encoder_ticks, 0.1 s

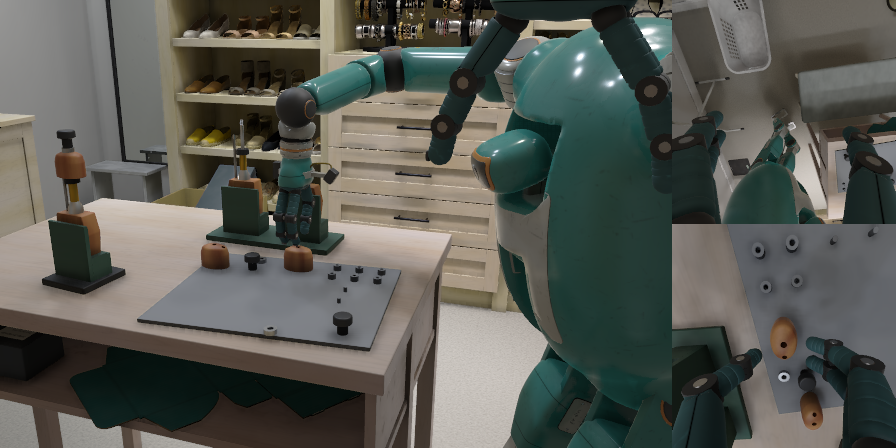R joints 71 75 -66 108 86 -80 -14, 439 -299 83, 0 0 -100, 46 89 0, 48, tips 0 -33 146, 12 32 147, -12 32 146. L joints 107 113 -67 111 -62 111 -7, 301 437 381, -1 0 -100, 82 -58 -1, 126, tips 0 75 145, 12 -74 147, -12 -74 147. Torso joints 473. Base. Camera 485 837 466, -10 -95 -31, -99 10 0
2851,2901,1300,3278,3025,1133,1892,48,0,-33,146,12,32,147,-12,32,146,3267,3333,1287,3310,1341,3316,1967,126,0,75,145,12,-74,147,-12,-74,147,473,0,0,2048

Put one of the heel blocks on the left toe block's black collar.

2833,2891,1293,3272,3006,1150,1892,48,0,-33,146,12,33,147,-12,32,146,3267,3333,1288,3310,1341,3316,1967,126,0,75,145,12,-74,147,-12,-74,147,473,0,0,2048
